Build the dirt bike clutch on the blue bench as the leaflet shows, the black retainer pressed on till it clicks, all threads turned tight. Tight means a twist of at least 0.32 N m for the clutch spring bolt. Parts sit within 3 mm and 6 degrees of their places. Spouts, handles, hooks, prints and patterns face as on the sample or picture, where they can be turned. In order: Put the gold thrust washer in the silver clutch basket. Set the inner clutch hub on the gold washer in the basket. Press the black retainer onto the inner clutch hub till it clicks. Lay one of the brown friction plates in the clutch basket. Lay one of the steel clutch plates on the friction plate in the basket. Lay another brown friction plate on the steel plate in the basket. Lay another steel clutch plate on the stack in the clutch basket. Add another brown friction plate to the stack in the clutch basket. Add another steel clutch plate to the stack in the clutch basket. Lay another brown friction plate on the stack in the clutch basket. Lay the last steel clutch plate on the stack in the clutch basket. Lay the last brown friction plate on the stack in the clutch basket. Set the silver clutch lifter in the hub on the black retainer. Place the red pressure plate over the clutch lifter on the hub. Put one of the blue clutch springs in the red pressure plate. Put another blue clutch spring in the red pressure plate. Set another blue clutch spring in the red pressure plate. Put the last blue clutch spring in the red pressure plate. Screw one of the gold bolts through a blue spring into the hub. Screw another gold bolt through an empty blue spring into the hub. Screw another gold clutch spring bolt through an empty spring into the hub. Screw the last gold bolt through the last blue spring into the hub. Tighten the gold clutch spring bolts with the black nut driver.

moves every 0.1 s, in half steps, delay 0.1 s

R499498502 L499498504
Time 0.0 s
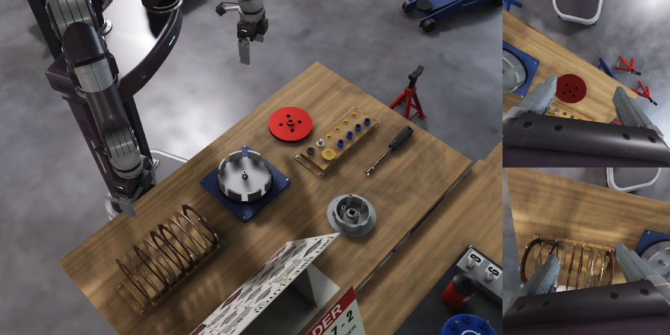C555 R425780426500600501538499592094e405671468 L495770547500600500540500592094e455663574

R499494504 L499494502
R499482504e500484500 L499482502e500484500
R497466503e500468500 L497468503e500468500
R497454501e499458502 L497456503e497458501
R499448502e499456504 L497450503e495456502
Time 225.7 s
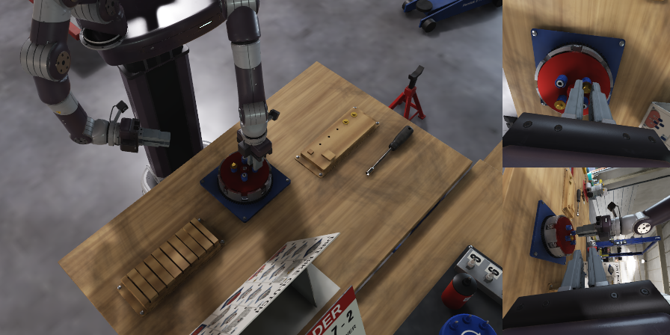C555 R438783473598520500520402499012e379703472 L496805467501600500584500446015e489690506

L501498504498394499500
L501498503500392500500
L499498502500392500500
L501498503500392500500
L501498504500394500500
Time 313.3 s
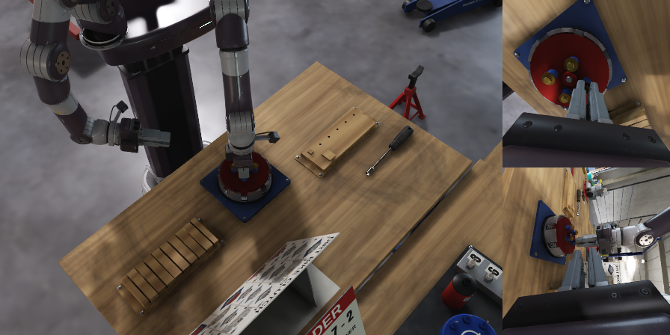C555 R438783473598520500520402499012e379703472 L488805459501600500485500401009e483694504

L501500503502608501500
L501500503499600502510
L501500503499564502506
hold
hold
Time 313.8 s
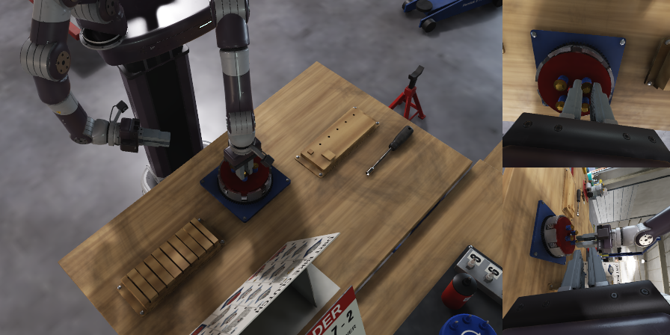C555 R438783473598521500521402499012e379703472 L488805459500600500420500441015e484694503

hold
hold
L501500503500454500500
L501500503500410500500
L501500503499392497500
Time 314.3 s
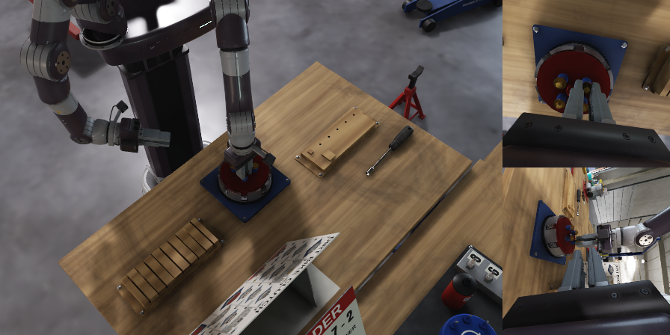C555 R438783473598520500520402499012e379703472 L488805459500600500442500418015e484694503

L501500503499390497500
L501498503500390500500
L502498501500390500500
L502498501500392500500
L501498503501392498500
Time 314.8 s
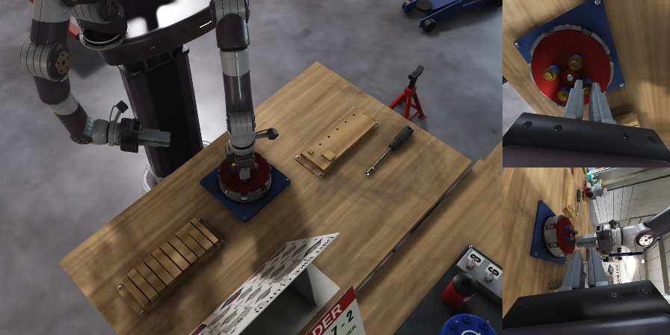C555 R438783473598521500521402499012e379703472 L488805459500600500538500408015e484694503

L501498503501392498500
L499498502498394499500
L501498503498392499500
L501498503500392500500
L501498503500392500500
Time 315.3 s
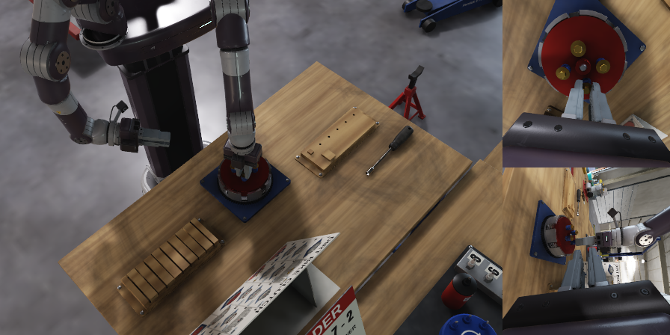C555 R438783473598520500520402499012e379703472 L488805459500600500599500484015e484694504

L499498502500394500500
L499498502500394500500
L501498503500392500500
L501498504501392498500
L501498504499394497500
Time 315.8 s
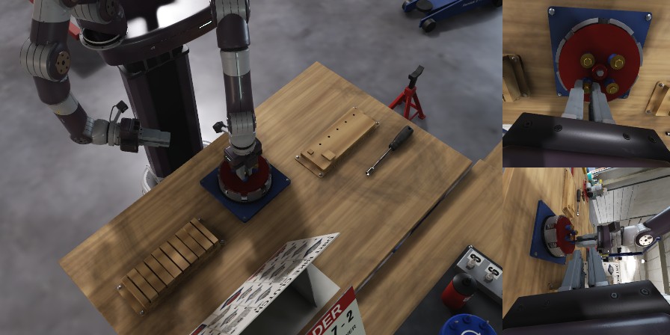C555 R438783473598520500520402499012e379703472 L488805459500600501566500575015e484694503

L499500502498394499500
L499498502498394499500
L501498503500392500500
L501498503500392500500
L501498503500392500500
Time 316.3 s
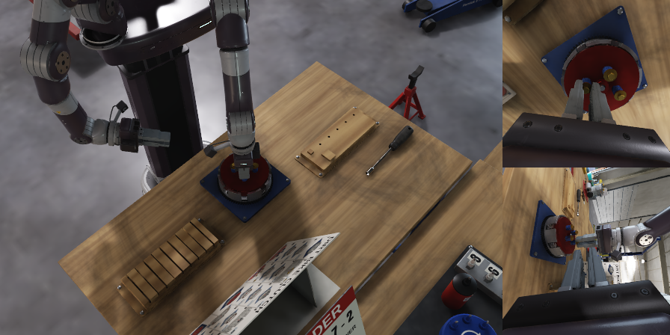C555 R438783473598520500520402499012e379703472 L488805459500600500472500596015e484694504

L501498503498392499500
L501498503498394499500
L499498504500402500500
L499498504500438500500
L501498503501476498500
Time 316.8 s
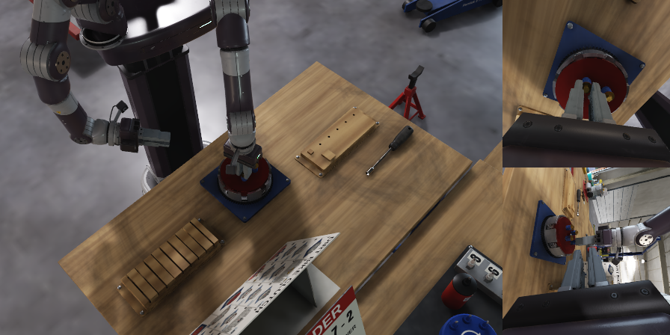C555 R438783473598520500520402499012e379703472 L488805459500600500409500541015e484694504

hold
L501500503500500500485
hold
hold
hold
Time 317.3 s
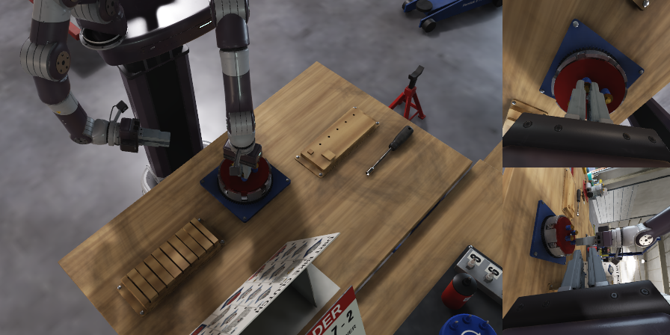C555 R438783473598520500520402499012e379703472 L488805459500600500408500539010e484694504

L501498503500508500500
L501498503500546500500
L501498503499586502500
L501500503499604502500
L501500503500606500500
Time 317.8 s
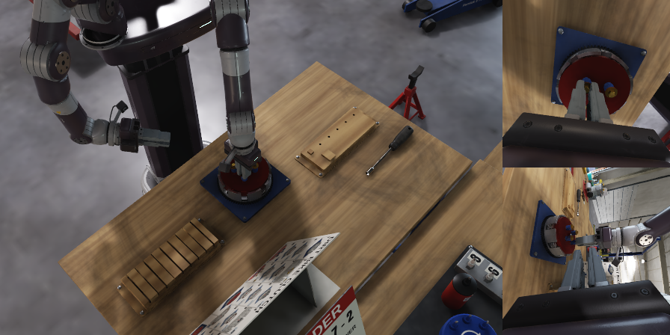C555 R438783473598520500520402499012e379703472 L488805459500600500449500586010e484694504

L501500504500606500500
L499500504499606502500
L501500504501608503500
L501500504502608501500
L501500504500608500500
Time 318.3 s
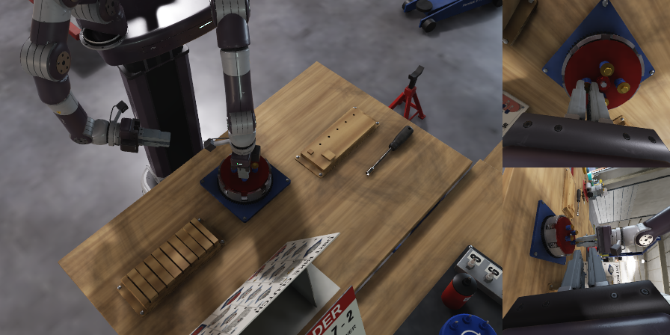C555 R438783473598520500520402499012e379703472 L488805459500600500536500593009e484694504

L499500504500606500500
L501500504500608500500
L501500504502608501500
L501500504502606501500
L501500504500608500500
